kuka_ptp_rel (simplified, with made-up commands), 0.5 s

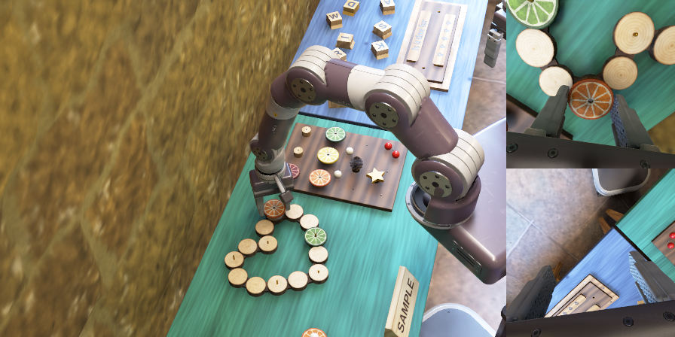R joints 18 7 9 133 0 30 -18, 313 -271 278, 0 0 -100, 0 100 0, 94. L joints 23 44 39 78 1 19 -46, 421 341 45, -1 -1 -100, 38 93 -1, 54. Torso joints 852. Base. Camera -465 890 1376, 57 -33 -75, -56 -83 -7

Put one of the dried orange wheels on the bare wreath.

L: PTP_REL {A1 -0.05, A2 2.86, A3 0.14, A4 -1.89, A5 0.05, A6 -1.12, A7 0.00}
L: GRIP(52.8)
